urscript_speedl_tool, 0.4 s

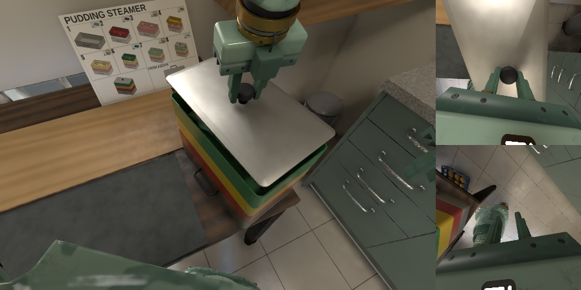R 378 323 162, 0 100 -1, 98 0 -22, 28. L 48 232 277, -5 98 17, 97 1 25, 33. Base. Head 12 55. Camera 1308, 0 82 57, 100 0 0

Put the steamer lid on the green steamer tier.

speedl(in_tool([0.000, 0.000, 0.000, 0.00, 0.00, 0.00]), a=5) # right
rq_move(189) # right
speedl(in_tool([-0.004, 0.001, 0.016, 0.00, -0.02, 0.02]), a=5) # left
rq_move(201) # left
set_base([0.000, 0.000, 0.000])
set_head([0.00, 0.00])
